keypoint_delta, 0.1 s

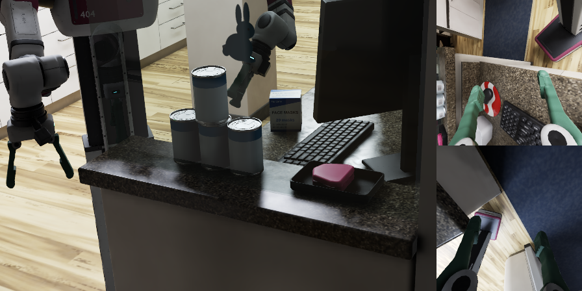R -399 619 1306, 0 100 0, -97 0 -25, 100. L -3 645 1761, -52 74 -43, 8 54 84, 100. Camera 795, -3 40 91, 100 7 0

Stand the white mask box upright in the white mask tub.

R500500500499500500499500500 L508523537470475445592493461
